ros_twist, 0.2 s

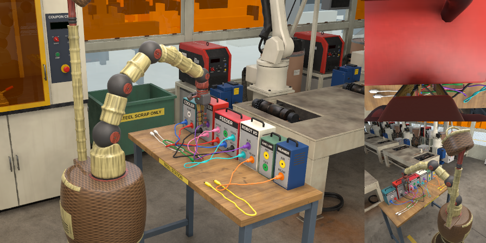R 675 182 127, 6 0 -100, 1 -100 0, 15. Base. Camera -619 -1742 958, 49 81 -34, 86 -51 1

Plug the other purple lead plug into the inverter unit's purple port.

twist: {linear: {x: 0.043, y: 0.005, z: 0.011}, angular: {x: 0.02, y: -0.07, z: 0.04}}
gripper: {position: 0.000}
cmd_vel: {linear: {x: -0.002, y: 0.000}, angular: {z: 0.00}}
